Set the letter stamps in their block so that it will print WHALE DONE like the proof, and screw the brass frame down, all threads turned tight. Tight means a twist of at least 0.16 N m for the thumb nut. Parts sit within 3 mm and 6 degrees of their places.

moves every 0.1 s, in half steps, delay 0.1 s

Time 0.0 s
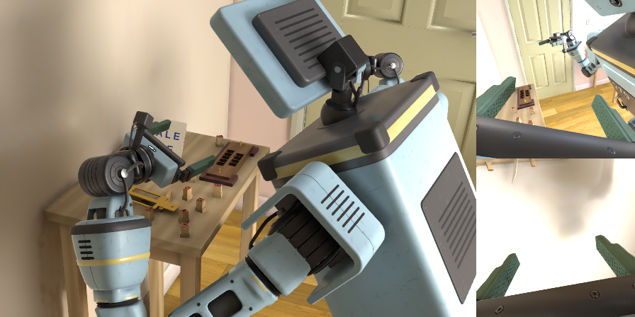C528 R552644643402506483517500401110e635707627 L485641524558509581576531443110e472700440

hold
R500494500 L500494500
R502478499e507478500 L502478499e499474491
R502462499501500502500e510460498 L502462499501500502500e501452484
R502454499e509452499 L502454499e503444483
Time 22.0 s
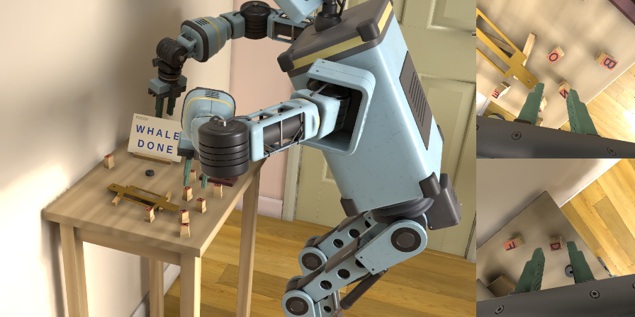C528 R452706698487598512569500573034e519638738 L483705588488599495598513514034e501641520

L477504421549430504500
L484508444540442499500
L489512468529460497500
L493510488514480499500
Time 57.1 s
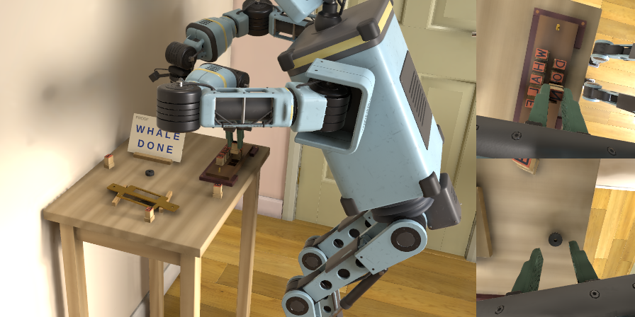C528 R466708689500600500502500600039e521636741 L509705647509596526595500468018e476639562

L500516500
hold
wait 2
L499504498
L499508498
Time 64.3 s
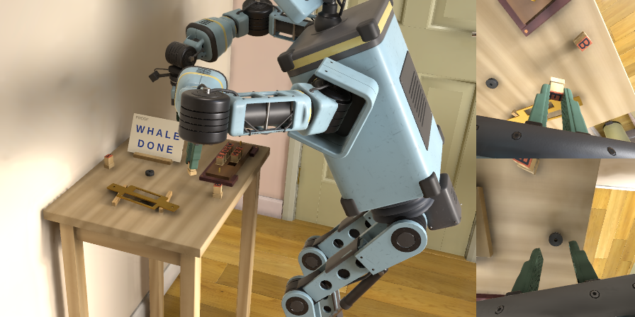C528 R466708689500600500502500600039e521636741 L483699608488599494545500411018e489630535

L572500598498432501500
L572502598498432501500
L570502595499436503500e475490641
L556506575499450503500e490490616
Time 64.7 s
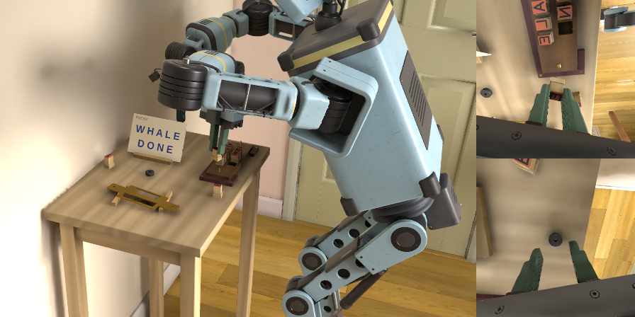C528 R466708689500600500502500600039e521636741 L498699629492599487582499443018e477626566

L538516552499466503500
L519534527500480500500
L506542509
L498536501
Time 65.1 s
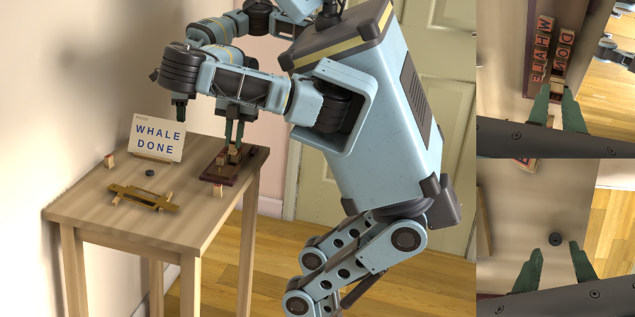C528 R467708690500600500502500600039e521636741 L507703641494598483595500467018e475627585

L500524500
hold
L500502500
hold
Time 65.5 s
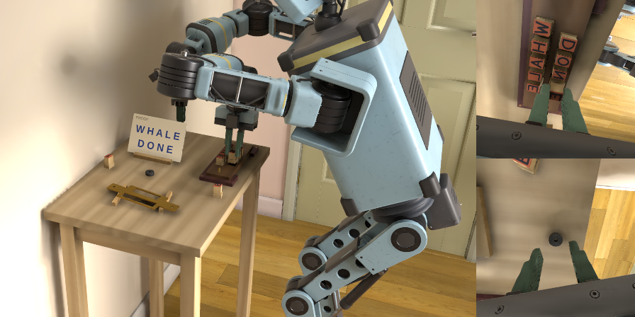C528 R466708689500600500502500600039e521636741 L507708641495599484595500468018e474630586

hold
hold
L500504500498500501500
L501508502
L501510502
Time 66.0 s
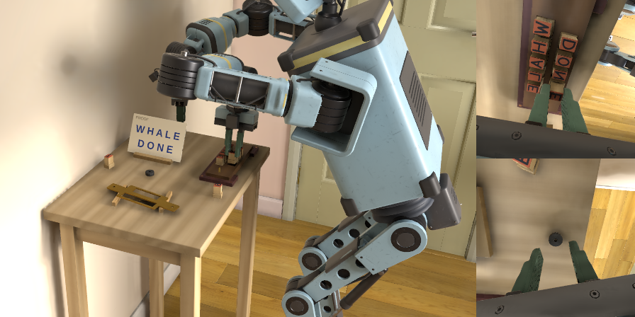C528 R466708689500600500502500600039e521636741 L507709641494598483595500468018e474630586

L498510501
L498510501
L500510500
L498512501
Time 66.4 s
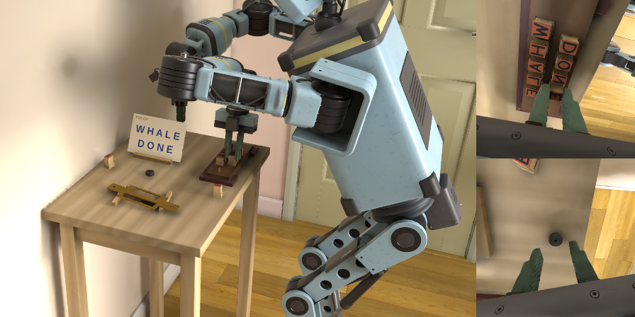C528 R466708689500600500502500600039e521636741 L507711641494598483595500468018e474632587

L498512501
L498510501
L498508501
L498506501
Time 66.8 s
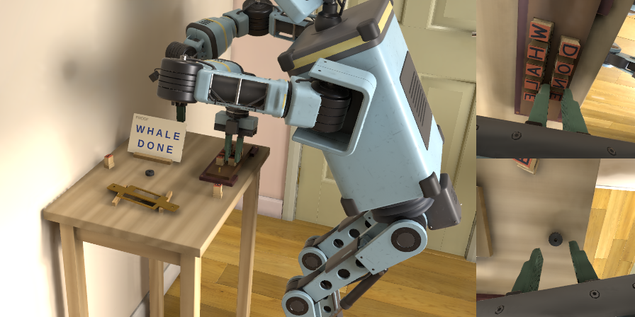C528 R467708689500600500502500600039e521636741 L507713641495598483595500468018e474633587

hold
hold
L498502501500500500510
L498498501500500500504
L500484500
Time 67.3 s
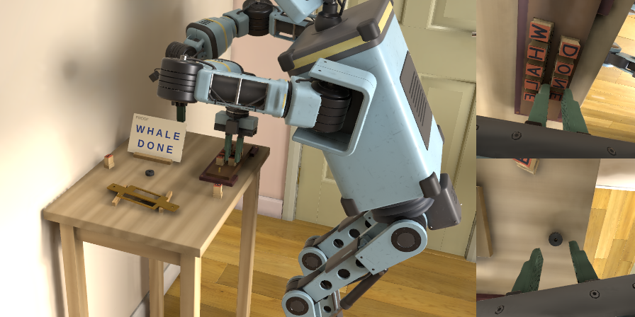C528 R467708689500600500502500600039e521636741 L506713641495598483595500468024e474633587

L496472500503498501500
L491462493504494505500
L482464481506488510500
L455476462514472520500e506474433
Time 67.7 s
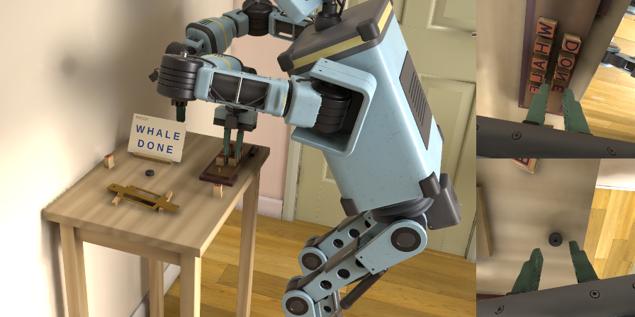C528 R466708690500600500502500600039e521636741 L505708641493598484595501470022e474630585

L429492442524454527540e510486397
L410498426530440527540e520500361
L403500418534434521540e536514348
L400498417530432512540
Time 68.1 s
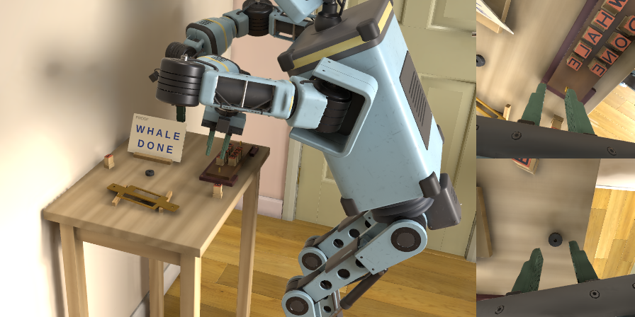C528 R467708690500600500502500600039e521636741 L492705629480598495598520503036e477627564

L399500415529430502528
L399498415522428491500
L402500416516428481500e546518428
L406500421509434475500e527508459
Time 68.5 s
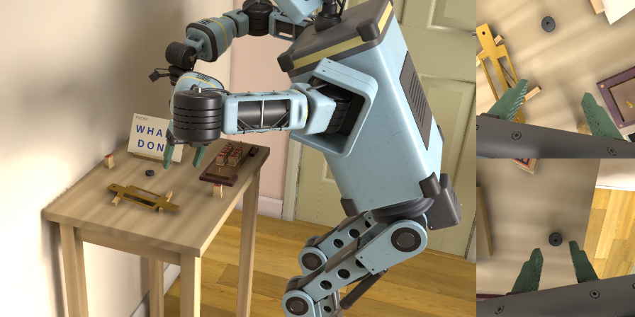C528 R466708689500600500502500600039e521636741 L470705611478597503581517556078e488633535

L415504428503440471500e510504483
L438510447500456474500e495504504
L461514468498472484500
L483510485497488493500
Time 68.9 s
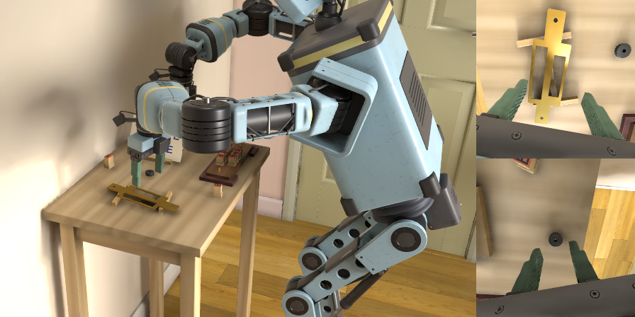C528 R466708689500600500502500600039e521636741 L453706596497600501551500586078e492634530

hold
hold
L501500502
hold
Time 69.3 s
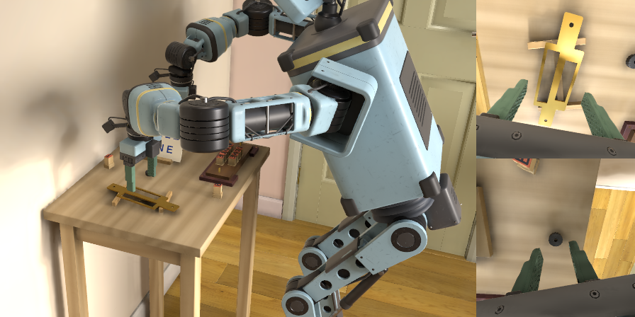C528 R466708689500600500502500600039e521636741 L451707594500600500547500588078e491635531

L501510502
L501522502
L500538500500502500500
L500546500
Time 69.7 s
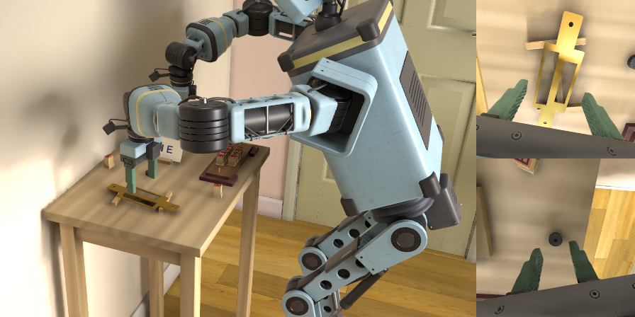C528 R466708689500600500502500600039e521636741 L451710594500600500547500588078e491636531

L500542500
L500528500501500502488
hold
L500504500500500500500
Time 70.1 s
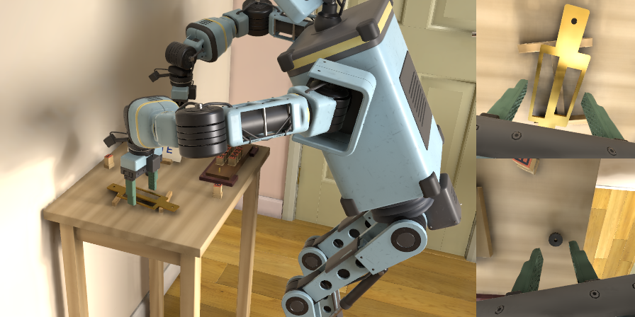C528 R466708689500600500502500600039e521636741 L451718595500600500548500588073e490639532

L500500500
L500500500500500500488
hold
hold
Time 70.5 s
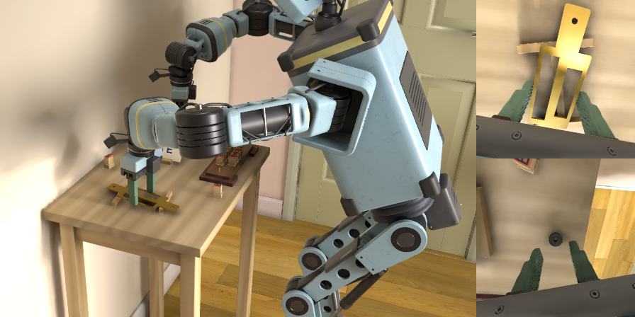C528 R466708689500600500502500600039e521636741 L451718595500600500548500588062e490639532

hold
L500498500
L500486500
L500470500
L502448499
L505434502500502500500e508472493
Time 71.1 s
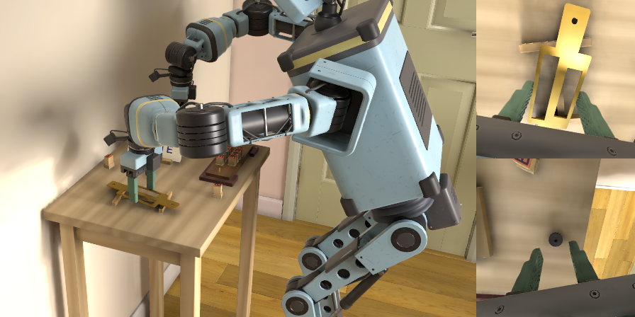C528 R466708689500600500502500600039e521636741 L451715594500600500548500588062e490638532

L523448508500510500500
L543472517499522498500
L573490531499538498500
L594496546500550500500
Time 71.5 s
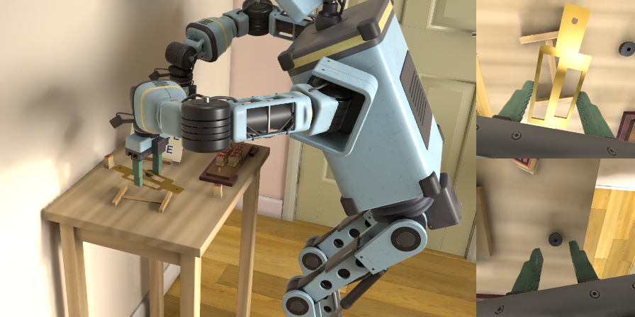C528 R466708690500600500502500600039e521636741 L456705596500600500555500584062e492634530

L604500560498558501500e484492519
L605502570498564501500e471488540
L598502579499564498500e460488561
L592500586499564498500e454488583
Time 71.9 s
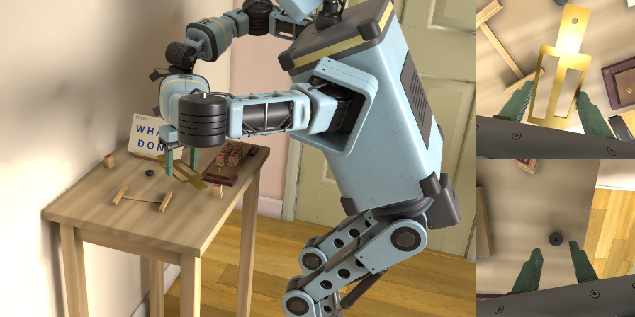C528 R466708689500600500502500600039e521635740 L477704609499600500584501554062e489633534

L583500594500566500500e450486602
L575500601500566500500e452488618
L566500607499562498500e459490630
L556500607499558498500
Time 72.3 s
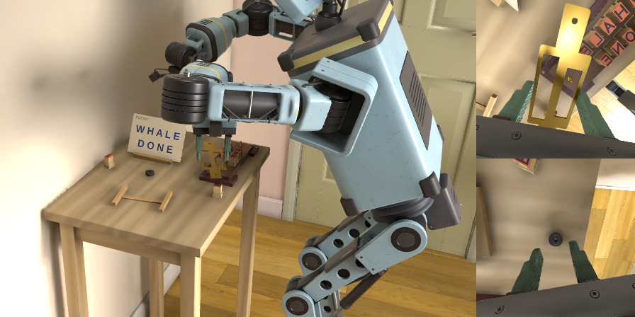C528 R466708689500600500502500600039e521636741 L495705629499600500600501507062e478630556

L542504593502548499500
L528510571502534499500
L514516540502520499500
L505518517
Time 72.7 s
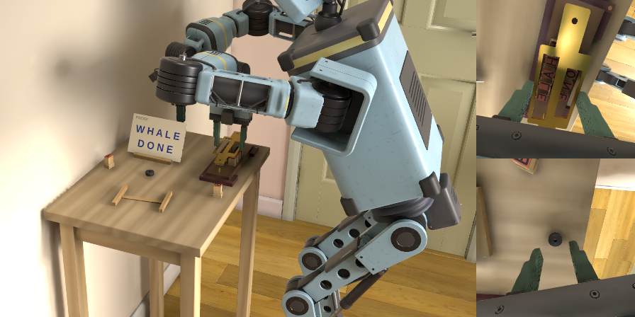C528 R466708690500600500502500600039e521636741 L505706648500600500596500471062e474631580

L501512504500502500500
L500504500
hold
hold
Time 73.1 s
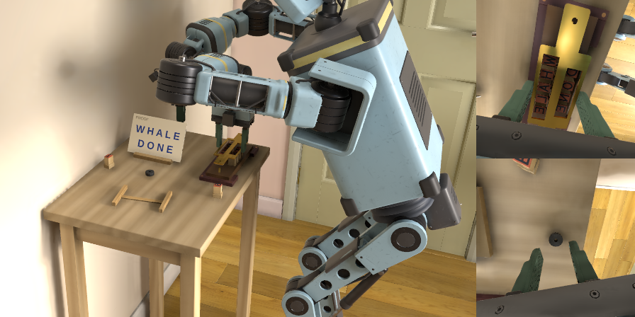C528 R466708689500600500502500600039e521636741 L505708650500600500594500467062e474633583

L497502499
L497506499502498499500
L498508501504498499500
L500508500
L500508500
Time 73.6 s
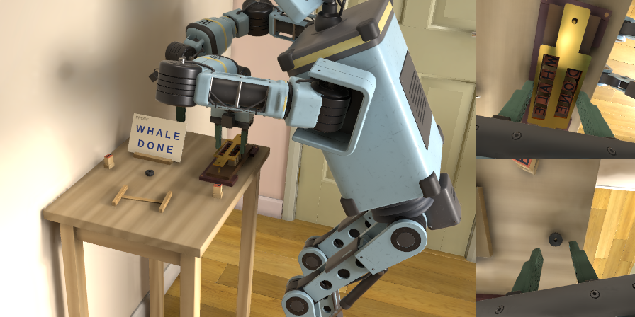C528 R466708689500600500502500600039e521636741 L505709650501600501595500468062e474634582

L500510500
L500510500
L500500500
hold
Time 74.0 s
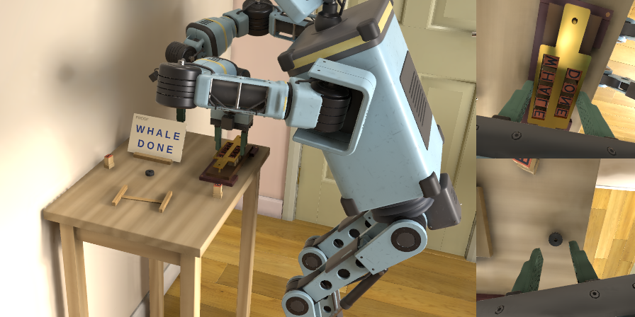C528 R467708689500600500502500600039e521636741 L505711650501600501595499468062e474635582

hold
hold
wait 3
L500496500
L502496499499500498500
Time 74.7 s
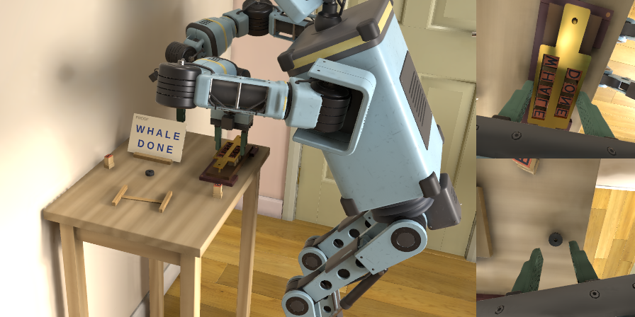C528 R466708689500600500502500600039e521636741 L505711650501600501595500468062e474635582

L502500499
L500506500
L500510500
L500510500
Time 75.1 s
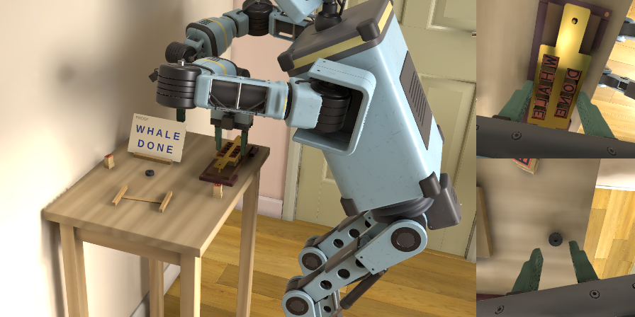C528 R466708689500600500502500600039e521636741 L505711650502600501595499468062e474635582

L500510500
L500510500
L500510500
L500510500
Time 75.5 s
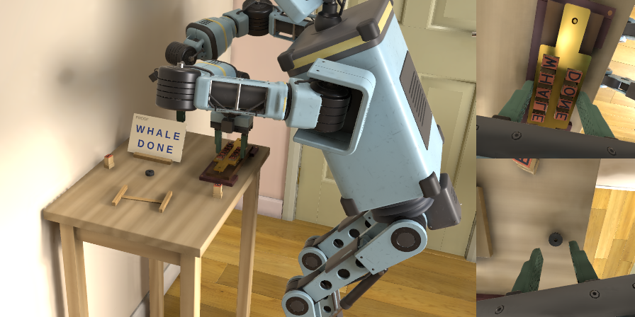C528 R466708689500600500502500600039e521636741 L505713650502600501595499468062e473636582

L500510500
L500510500
L500510500
L500510500
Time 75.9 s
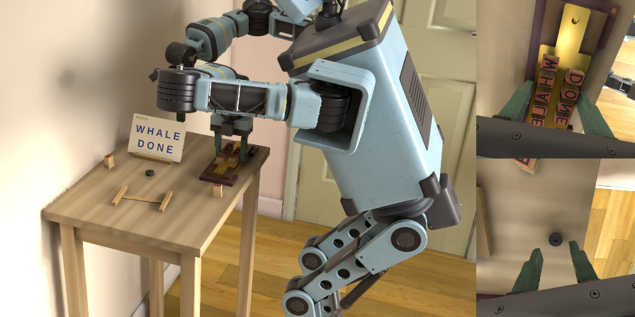C528 R466708689500600500502500600039e521636741 L505716650502600501595499468062e473638583

L500500500
hold
hold
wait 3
R500510500 L500500500500500500513
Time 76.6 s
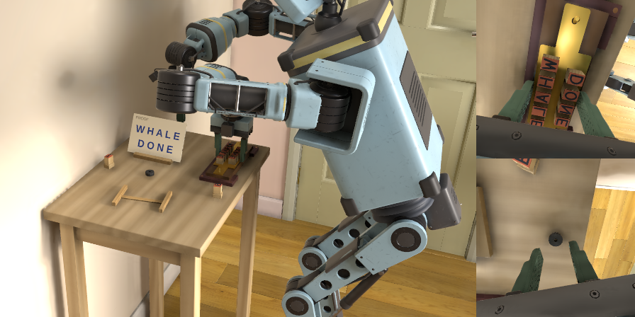C528 R466708689500600500502500600039e521636741 L505716650501600501595499468062e473638583

R500522500 L500498500
R500540500 L500484500
R500550500 L500468500
R500542500 L497454499501496502500
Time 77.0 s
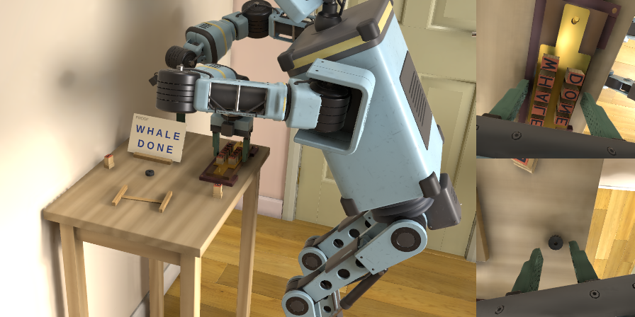C528 R466712689500600500502500600039e521638740 L505715650501600501595499468075e473638583

R500528500500500500488 L494448496502484506500
R500514500 L484464487510456509500
R500504500500500500487 L469486476519428514464
L448496462522410513500e507498426
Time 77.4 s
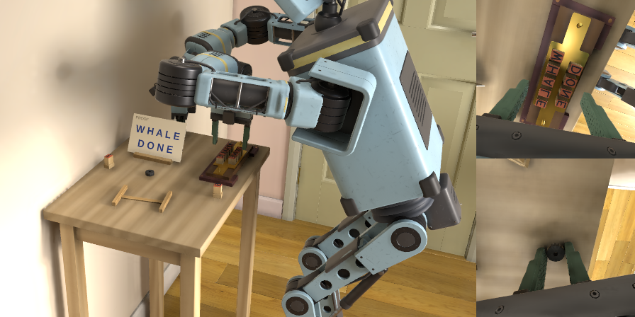C528 R466719690501600500502500600027e520642740 L504705649497600504599504483075e474632579

R500498500 L433498456525400509500e512506416
R500488500 L422500456527396502500e516518410
R502474499500500500496 L416502456526396496500e520524415
R497444499 L411496460524398490500e522518431
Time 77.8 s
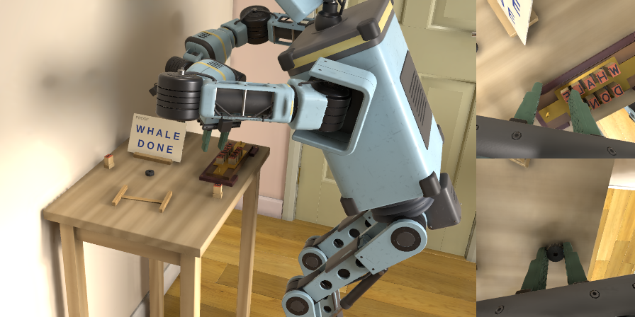C528 R467719690501600500502500600023e520642740 L490705640483597514584507554039e476634561

R501432497 L411498465520398486500e518516448
R515446494499500507500 L411500471516398481500e512514470
R530464488498498516500 L411500477512400476500e504510490
R554482479495496526500 L415500482505400474500e496506506
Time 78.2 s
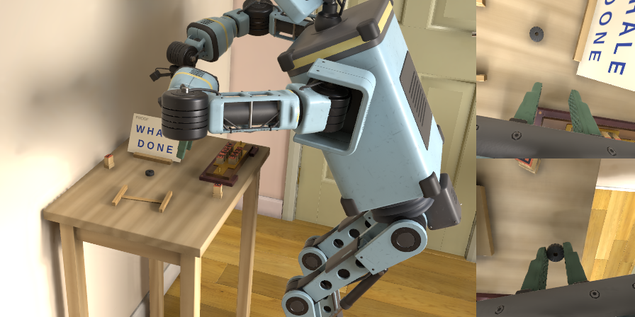C528 R468706689498600500502500600023e522635742 L471705633481597514522490597039e480638549

R575494468495496530500 L426500487500404474500e490504523
R594498460494496524500 L441502493495414476500e486502536
R607498455498494512500 L456508498491424478500
R611502454501494491500 L476518499491448484500
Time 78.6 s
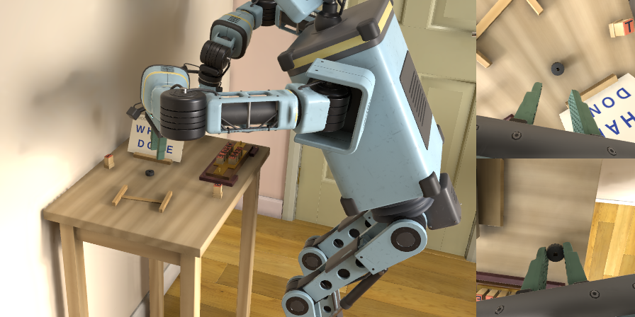C528 R483704682478598496499503600023e528630751 L454705629493600505451492587039e478639553

R605502456505494474500e481490473 L488520498495476493500
R587506463506496467500e475492465 L497516499
R563514475507498469500
R535520486503498481500
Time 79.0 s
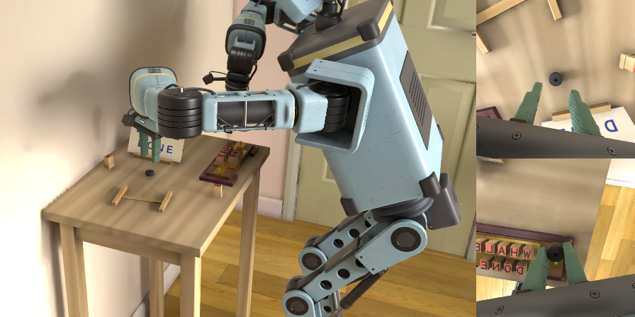C528 R505704674491600498495501600023e526628747 L451709629500600500431500572039e477641558

R513522495501498491500 L500500500500500500500
R502514499
R500506500
hold
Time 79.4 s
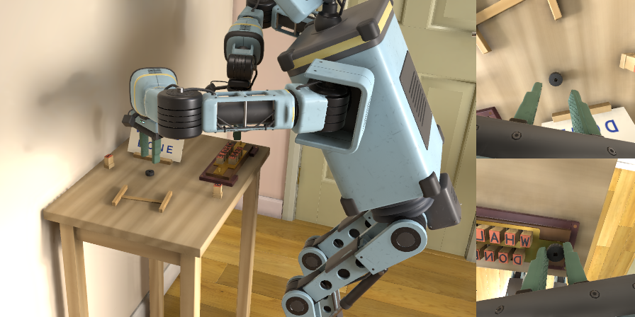C528 R510708672501600500494500600023e524631744 L451709629500600500431500572039e477641558

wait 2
R503500501
R507502501
R511504500499500503500
R511506500
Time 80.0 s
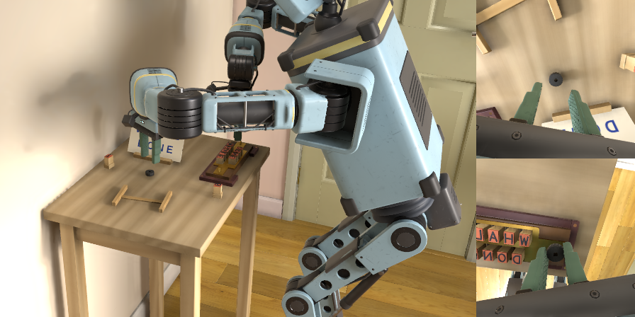C528 R510709672501600500494500600023e524631744 L451709629500600500431500572039e477641558

R512504502
R509506501
R504508500
R500510500
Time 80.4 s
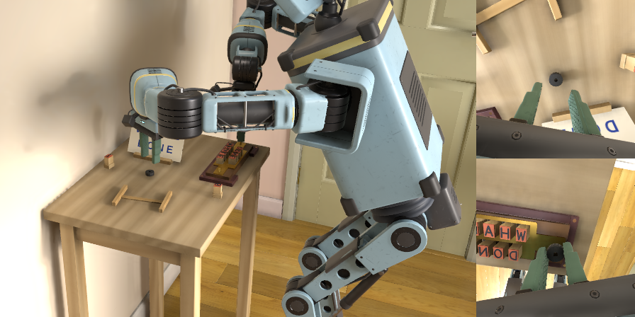C528 R513710672499600500494500600023e524631745 L451709629500600500431500572039e477641558

R500512500
R500512500
R500500500
hold
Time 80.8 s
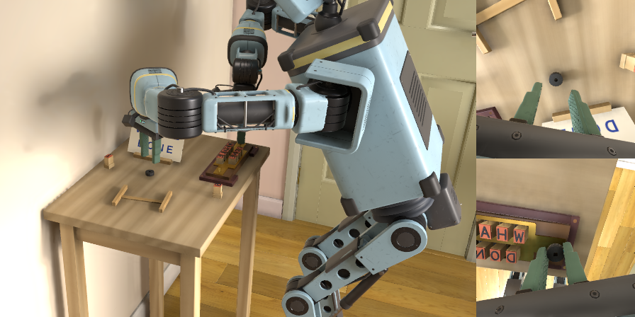C528 R513712672500600500494500600023e524633745 L451709629500600500431500572039e477641558

hold
hold
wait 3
R500502500
R500506500
